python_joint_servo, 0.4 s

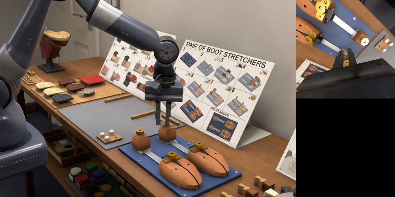R joints 38 39 78 1 63 94, 448 -298 101, 0 1 -100, -75 66 1, 17. Torso joints 456. Base. Camera -248 -1079 577, 59 72 -36, 78 -63 2
arm.servo_j([0.659, 0.684, 1.369, 0.010, 1.098, 1.632])
arm.gripper.move(0.017)
torso.move(0.456)
base.move(0.000, 0.000, 0.000)

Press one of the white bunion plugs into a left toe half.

arm.servo_j([0.750, 0.899, 0.985, -0.002, 1.257, 1.512])
arm.gripper.move(0.000)
